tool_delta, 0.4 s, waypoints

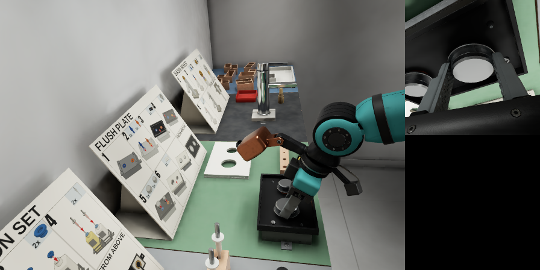R 151 475 541, -35 92 17, -43 0 -90, 48. Camera 552, -5 45 89, 99 10 0

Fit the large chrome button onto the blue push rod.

R501500502500500500490
